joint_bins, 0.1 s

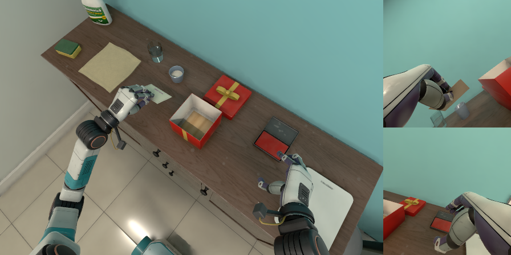R joints 92 49 -63 123 53 -70 84, 581 -62 985, 24 49 -84, 97 -6 24, 70, tips 15 5 122, 21 90 123, 4 90 123, -13 90 119, -28 91 104. L joints 10 36 27 125 51 -39 -3, 565 381 926, 82 -9 -57, -56 5 -82, 0, tips 15 -43 122, 21 -54 121, 4 -53 122, -13 -51 119, -28 -52 107. Torso joints 230. Camera 376 10 1552, 27 27 -92, 62 -78 -5

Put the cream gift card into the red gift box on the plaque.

128 128 128 128 128 128 128 191 128 128 128 128 128 128 128 128 128 128 128 128 128 128 128 150 132 113 126 114 107 143 0 128 128 128 128 128 128 128 128 128 128 128 128 128 128 128 128
